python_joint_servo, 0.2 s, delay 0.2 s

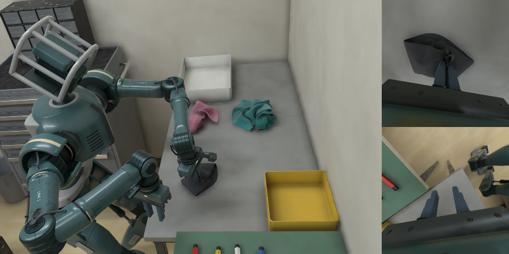R joints 102 66 -94 121 -82 94 -16, 376 -268 918, -1 -1 -100, -95 32 1, 32. L joints 91 0 -96 78 -95 97 -121, 460 -28 845, 8 23 -97, -31 -92 -24, 4. Torso joints 299. Base. Camera 703 -967 1769, -20 79 -58, 98 16 -12
right.servo_j([1.781, 1.145, -1.633, 2.116, -1.426, 1.646, -0.278])
right.gripper.move(0.032)
left.servo_j([1.581, 0.007, -1.673, 1.361, -1.665, 1.685, -2.113])
left.gripper.move(0.004)
torso.move(0.299)
base.move(0.000, 0.000, 0.000)

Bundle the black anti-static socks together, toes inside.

right.servo_j([1.784, 1.145, -1.630, 2.114, -1.421, 1.651, -0.277])
right.gripper.move(0.076)
left.servo_j([1.584, 0.009, -1.670, 1.363, -1.662, 1.687, -2.113])
left.gripper.move(0.040)
